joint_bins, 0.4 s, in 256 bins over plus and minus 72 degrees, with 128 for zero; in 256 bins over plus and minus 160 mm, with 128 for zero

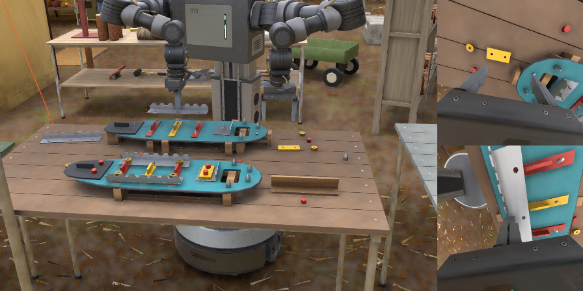R joints 101 -2 -107 111 -70 4 93, 398 1 117, 0 0 -100, 94 33 0, 2. L joints 113 64 -122 130 -74 0 -4, 380 403 126, 0 -1 -100, 39 -92 1, 92. Torso joints 730. Base. Camera 1886 961 734, -81 -43 -41, -46 89 -3

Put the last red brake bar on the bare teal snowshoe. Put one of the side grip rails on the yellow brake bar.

128 128 128 128 128 128 128 0 121 134 120 121 136 119 115 213 127 128 128 128
